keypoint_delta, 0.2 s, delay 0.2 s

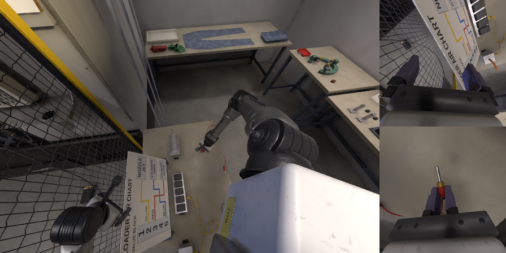R 106 950 336, -25 96 -13, -71 -10 70, 14. L -278 558 -22, -4 98 18, 85 13 -51, 94. Base. Camera 1024, 0 87 49, 100 0 0

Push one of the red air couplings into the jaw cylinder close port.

R458504541473497532501498519 L500500500 B500500500
